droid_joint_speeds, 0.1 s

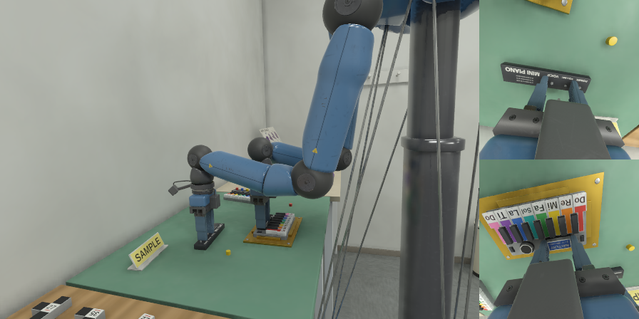R joints -47 3 104 0 -107 -133, 329 54 838, 0 0 -100, -1 100 0, 45. L joints -9 8 96 0 -104 -167, 479 153 827, 0 0 -100, -7 100 0, 44. Torso joints 700. Base. Camera 95 885 1161, 34 -93 -15, -94 -33 -5

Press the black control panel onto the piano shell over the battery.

[0.00, 0.00, -0.04, 0.00, 0.03, 0.00, 0.62, 0.00, 0.00, -0.02, 0.00, 0.02, 0.00, 0.75, 0.000, 0.000, 0.000, 0.00]
